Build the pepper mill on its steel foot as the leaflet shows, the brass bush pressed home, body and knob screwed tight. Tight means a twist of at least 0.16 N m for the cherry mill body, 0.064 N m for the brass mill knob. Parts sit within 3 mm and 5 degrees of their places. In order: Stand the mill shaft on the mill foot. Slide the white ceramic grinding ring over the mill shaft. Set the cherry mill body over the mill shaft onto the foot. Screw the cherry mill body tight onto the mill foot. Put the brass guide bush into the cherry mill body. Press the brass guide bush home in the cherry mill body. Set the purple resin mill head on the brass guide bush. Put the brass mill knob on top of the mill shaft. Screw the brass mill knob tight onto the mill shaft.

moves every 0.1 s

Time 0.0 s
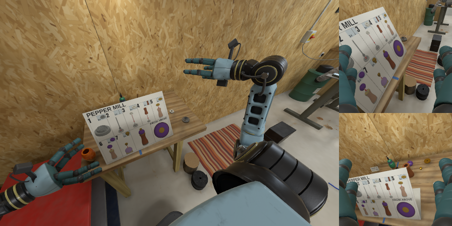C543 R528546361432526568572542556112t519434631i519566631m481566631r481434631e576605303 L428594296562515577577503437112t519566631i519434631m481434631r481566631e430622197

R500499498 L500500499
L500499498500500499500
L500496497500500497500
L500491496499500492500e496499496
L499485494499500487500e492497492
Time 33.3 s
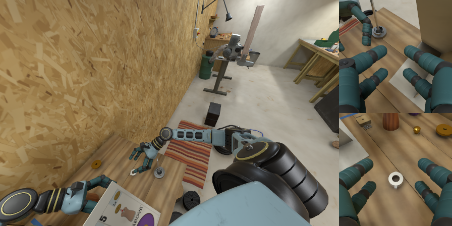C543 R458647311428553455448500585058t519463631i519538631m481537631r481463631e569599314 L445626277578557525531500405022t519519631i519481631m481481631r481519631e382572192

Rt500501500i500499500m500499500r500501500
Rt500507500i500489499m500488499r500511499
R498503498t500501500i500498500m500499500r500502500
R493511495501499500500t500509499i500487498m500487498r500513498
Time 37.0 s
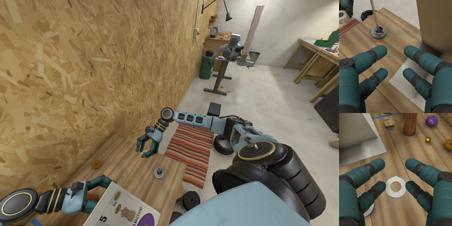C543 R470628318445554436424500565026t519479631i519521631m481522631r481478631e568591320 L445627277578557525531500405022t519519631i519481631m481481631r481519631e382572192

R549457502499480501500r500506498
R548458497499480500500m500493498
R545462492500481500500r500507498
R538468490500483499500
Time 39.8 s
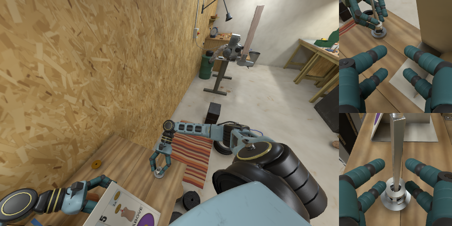C543 R486649305471553421406499533026t519479631i519521631m481522631r481478632e567596317 L445626277578557525531500405022t519519631i519481631m481481631r481519631e382572192

R500500499r500511496
hold
R500501500497499502500
R501503502493499504500
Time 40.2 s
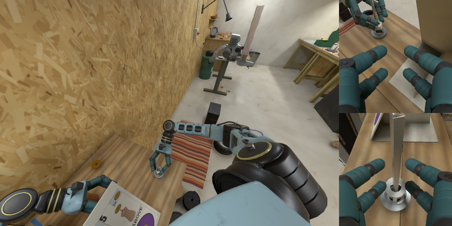C543 R486650305471551419406498533026t519479631i519521631m481522631r481478631e566597317 L445626277578557525531500405022t519519631i519481631m481481631r481519631e382572192

R502505504488498505500
R503506504486498506500m500488496r500511496
R502507503488498506500
R501507502r500512496
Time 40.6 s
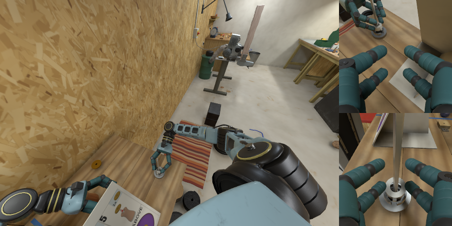C543 R486651307470537412405497531026t519479631i519521631m481521631r481478631e562600316 L445626277578557525531500405022t519519631i519481631m481481631r481519631e382572192

R501506500
R501504500
R501503500
R501502501
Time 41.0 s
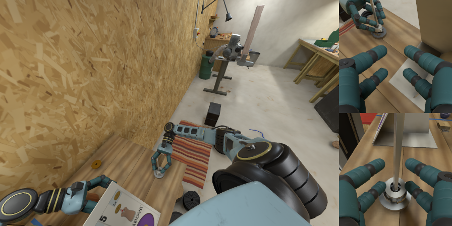C543 R486653307470536412405496531026t519479631i519521631m481521631r481478631e560601316 L445626277578557525531500405022t519519631i519481631m481481631r481519631e382572192

R501502499504500498500
R500502497510500495500
R499502495514500494500r500513496
R499503495514500495500
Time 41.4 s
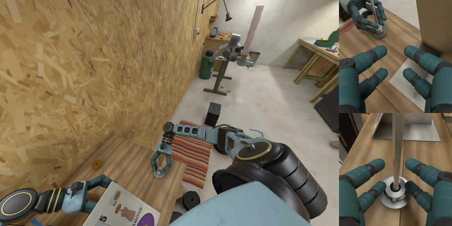C543 R486654306473549417405498530026t519479631i519521631m481521631r481478631e563599316 L445626277578557525531500405022t519519631i519481631m481481631r481519631e382572192

R499503496510500496500e506493504
Rm500488496
Rr500514496
hold
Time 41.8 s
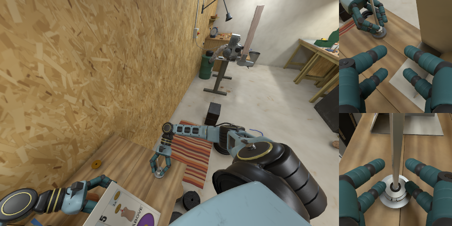C543 R486655306474553420405499531026t519479631i519521631m481521631r481478631e564598317 L445626277578557525531500405022t519519631i519481631m481481631r481519631e382572192

Rm500488497
hold
Rt500494500i500507500m500494498r500508497 L500499499500499501500t500506500i500494500m500494500r500506500
Rt500491500i500510500m500499498r500503498 L497499499499497504500t500518500i500482500m500482500r500517500
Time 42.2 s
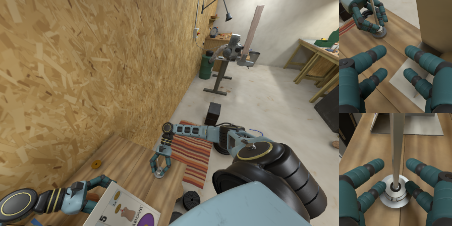C543 R486655306474553420405499531031t519476631i519523631m481522631r481478631e564598317 L445626277577558526531500405027t519522631i519479631m481479631r481521631e382572192

Rm500500498r500501498 L493499499497495508500t500519500i500481500m500481500r500519500
Rm500501498r500500498 L486499498495493512500m500485500
Rm500502499r500499499 L481498498494491515500
Rm500503500r500498500 L477498499493490517500
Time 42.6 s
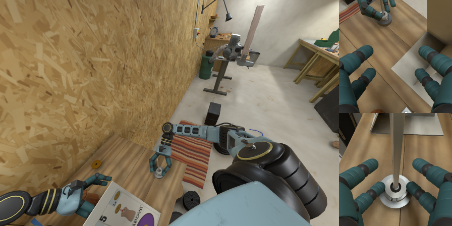C543 R486655306474553420405499531044t519470631i519530631m481524630r481477630e564598317 L440626277566570528539500408060t519538631i519462631m481462631r481538631e382568191

Rm500505501r500496501 L476498499492490518500i500498500
Rm500506501r500494501 L476498499491490518500
R501498500m500505501r500494501 L476498499491490517500e498487506
R502493505 L476498499490490517500e498488510
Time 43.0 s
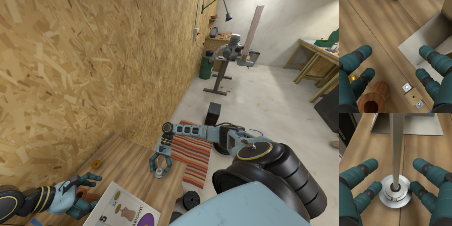C543 R486655306474553420405499531044t519470631i519531631m481529631r481471631e564598317 L431626277547584527550500413061t519539631i519461631m481461631r481538631e381564190

R504487510 L477499499490490516500e498488512
R506481516 L477499500489490516500
R509476520500501500500 L477499500489490516500
R516470525501504500500 L477499500488490516500
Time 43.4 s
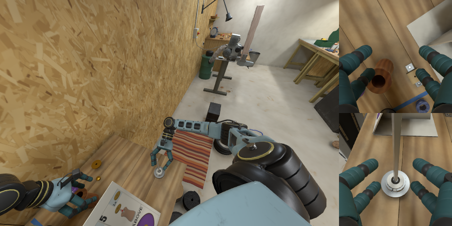C543 R488648312473553420405499531045t519470631i519531631m481530631r481470631e565595319 L422626276527594520560500420061t519539631i519461631m481461631r481539631e380560194

R524464529502508499500 L477498500488490516500
R531459531502512498500 L477498500488490516500
R535457531502514498500 L478498499488490515500
R533459529501513499500 L480499499488491513500
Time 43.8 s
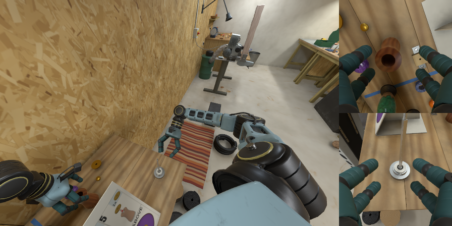C543 R498635323463556426410499544045t519470631i519531631m481530631r481470631e576586319 L413626276508599508569500428061t519539631i519461631m481461631r481539631e380558201

R528465525501511499500 L483499499489492511500
R518477516501507499500 L488500499
L494500499496498504500
L498500499
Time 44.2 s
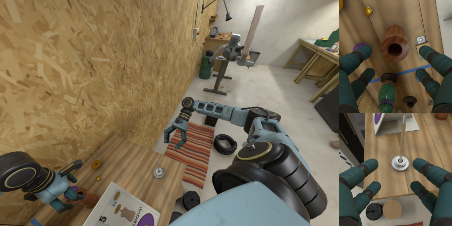C543 R504627328458558430414500551045t519470631i519531631m481530631r481470631e584578318 L409626276500600500573500432061t519539631i519461631m481461631r481539631e380557206

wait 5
L501500499
hold
hold
hold
L500510499t500495500i500505500m500505500r500495500
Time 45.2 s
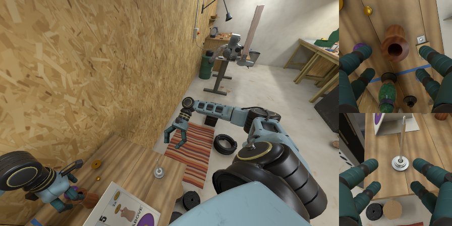C543 R504627328458558430414500551045t519470631i519531631m481530631r481470631e584578318 L409626276500600500573500432061t519539631i519461631m481461631r481538631e380557207

L500520499
L500527499m500505500r500495500
R500499499 L500527499t500497499i500505499m500505499r500495499
L500523499t500491499i500514498m500514498r500486498
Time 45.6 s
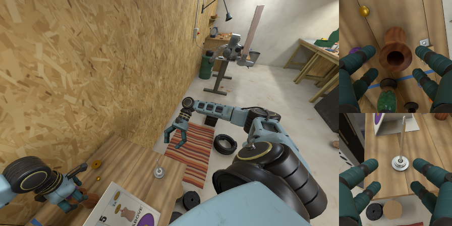C543 R504627328458558430414500551045t519470631i519531631m481530631r481470631e584578318 L409635277500600500573500432050t519533631i519467631m481467631r481533631e381560208

L501518498t500499500i500501500m500501500r500499500
L501511498
Lm500494501r500506501
L500501499t500502500
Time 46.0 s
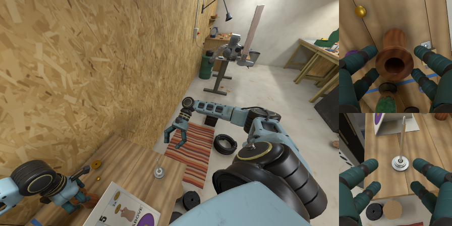C543 R504627328458558430414500551045t519470631i519531631m481530631r481470631e584578318 L409639276500600500573500432048t519532631i519468631m481468631r481532631e381562208

Lt500495500i500505500m500505500r500495500
Lt500495500i500505500m500505500r500495500
Lt500495500i500505500m500505500r500495500
Lt500495500i500505500m500505500r500495500
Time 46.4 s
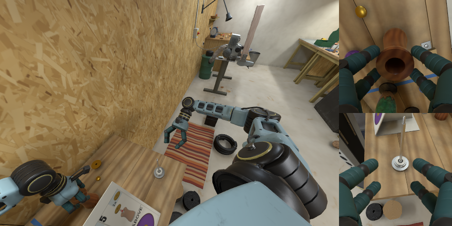C543 R504627328458558430414500551045t519470631i519531631m481530631r481470631e584578318 L409639276500600500573500432039t519528631i519472631m481472631r481528631e381562208

Lt500495500i500505500m500505500r500495500
Lt500492498i500512497m500512497r500488497
Lt500485494i500524491m500525491r500476491
Lt500481492i500529487m500531487r500471487
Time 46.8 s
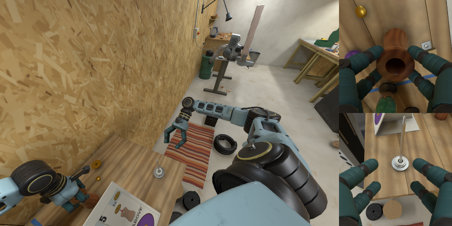C543 R504627328458558430414500551045t519470631i519531631m481530631r481470631e584578318 L409639276500600500573500432029t519523630i519477630m481475631r481524630e381562208

Lt500485495i500524491m500526490r500475490
Lt499488496i500521492m500524491r500478492
Lt499489497i500520493m500523492r500479493
Li500519493m500522492r500480493
Lt499489497
Lt499489497i500518494m500521493
Lt499490497r500480493
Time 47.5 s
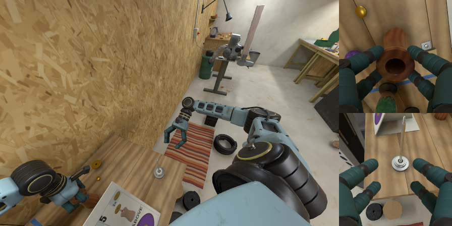C543 R504627328458558430414500551045t519470631i519531631m481530631r481470631e584578318 L409639276500600500573500432029t519522630i519477630m481476631r481523630e381562208

L500493499m500520493r500481493e500495502
L500482499e499490499
L504469501e499487500
L510457504500499500500e499484502
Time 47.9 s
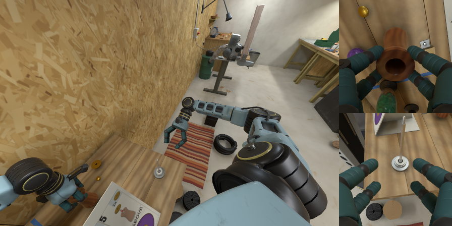C543 R504627328458558430414500551045t519470631i519531631m481530631r481470631e584578318 L410634277500600500573500432029t519523630i519477630m481476631r481524630e381559208

L520452510500498499500t500488496i500521492m500524491r500477491e501483513
L531451516500497499500e505482525
L540455520500496500500e508483534
L546459522500496500500e511484539
